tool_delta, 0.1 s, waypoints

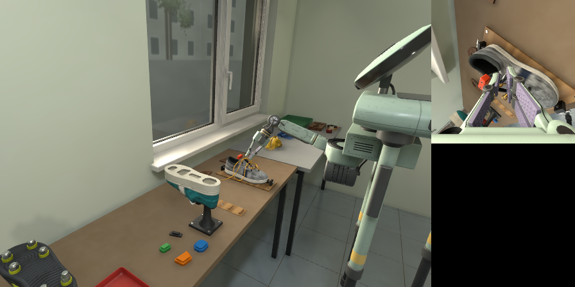R 217 550 1358, -54 83 -15, 84 53 -13, 13. Base. Camera 1439, 1 33 94, 100 -3 0

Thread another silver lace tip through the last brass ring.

R501501508500500499487 B500500500
